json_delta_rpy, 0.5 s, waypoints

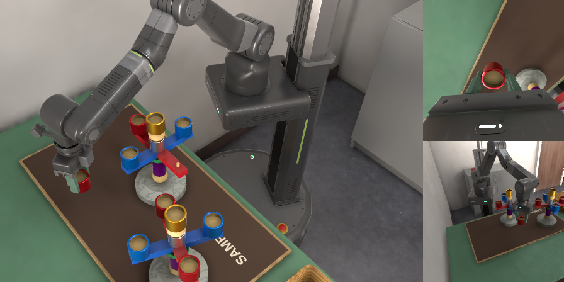R 620 359 186, 0 1 -100, -50 -87 -1, 47. Base. Camera 516 1183 1147, -19 -66 -73, -97 26 2

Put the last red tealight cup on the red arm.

{"arm": {"position": {"x": -104.1, "y": 3.7, "z": 95.0}, "rotation": {"roll": -0.1, "pitch": 0.2, "yaw": 0.0}, "grip": 0.34}, "base": {"forward": -0.1, "left": 0.0, "turn_left": 0.0}}
